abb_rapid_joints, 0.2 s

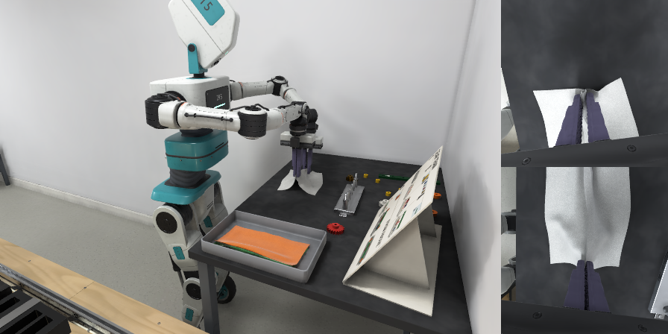R joints 85 0 -90 78 85 -89 -4, 444 65 77, 0 0 -100, 99 -14 0, 2. L joints 95 50 -114 102 -91 70 -42, 454 262 16, 0 0 -100, 100 -6 0, 9. Torso joints 396. Base. Camera 658 -1074 538, -32 88 -35, 94 33 -3
T_ROB_R: MoveAbsJ [85.1,0.3,-90.0,77.6,85.0,-89.1,-4.3], vmax, fine, tool0;
T_ROB_R: g_MoveTo 2.4;
T_ROB_L: MoveAbsJ [95.2,50.0,-114.4,101.6,-90.7,69.6,-42.4], vmax, fine, tool0;
T_ROB_L: g_MoveTo 8.6;
Set_torso [395.5];
Set_base [0.0,0.0,0.0];

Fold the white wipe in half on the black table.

T_ROB_R: MoveAbsJ [84.5,0.2,-90.4,77.4,84.5,-88.6,-4.4], vmax, fine, tool0;
T_ROB_R: g_MoveTo 1.2;
T_ROB_L: MoveAbsJ [94.8,49.9,-114.4,101.4,-91.0,69.3,-42.4], vmax, fine, tool0;
T_ROB_L: g_MoveTo 12.6;
